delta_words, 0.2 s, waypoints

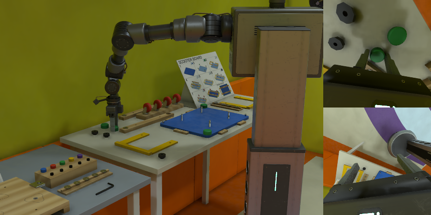R 750 385 2276, 0 100 0, -2 0 -100, 110. L -235 712 2135, 0 100 0, 17 0 99, 45. Base. Camera 727, 0 28 96, 100 0 0

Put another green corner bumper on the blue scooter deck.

R right 0 tipaway 0 L up 5 tipaway 0 close 16 B500500501
